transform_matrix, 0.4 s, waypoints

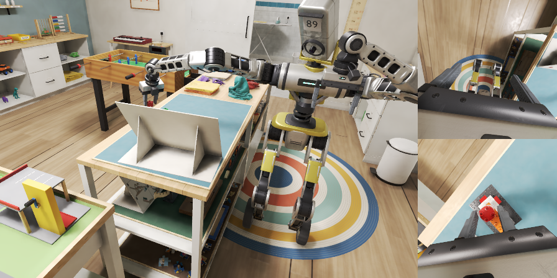R 243 -745 163, -19 -27 -94, -81 58 0, 44. L 398 67 347, 0 0 -100, 0 -100 0, 110. Base. Camera 1310 -65 667, -82 -27 -50, -34 94 5
right matrix: -0.550 -0.812 -0.193 0.243 -0.767 0.583 -0.268 -0.745 0.330 0.001 -0.944 0.163; gripper: 0.044
left matrix: 1.000 0.000 0.000 0.398 0.000 -1.000 -0.001 0.067 0.000 0.001 -1.000 0.347; gripper: 0.110
base: 0.000 0.000 0.000

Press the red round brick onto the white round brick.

right matrix: -0.549 -0.813 -0.193 0.233 -0.767 0.582 -0.269 -0.714 0.331 0.000 -0.944 0.217; gripper: 0.080
